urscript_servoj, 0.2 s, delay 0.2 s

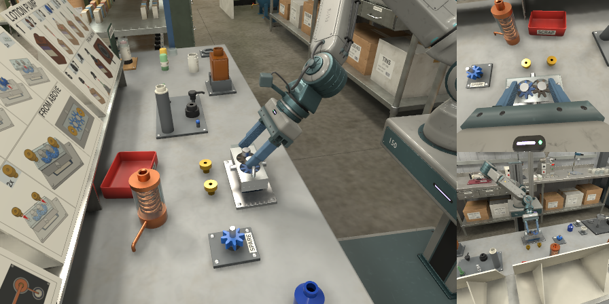R joints 56 51 73 132 -124 45 -81, 579 20 884, 69 4 -73, 5 -100 0, 64. Torso joints 460. Base. Camera 681 594 1296, -8 -81 -57, -99 13 -4
servoj([0.9762, 0.8913, 1.2767, 2.3018, -2.1632, 0.7802, -1.4218])
rq_move(107)
set_torso([0.460])
set_base([0.000, 0.000, 0.0000])

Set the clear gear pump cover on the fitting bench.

servoj([0.9889, 0.8593, 1.2951, 2.2990, -2.1242, 0.7596, -1.4384])
rq_move(151)
set_base([0.000, 0.000, -0.0003])
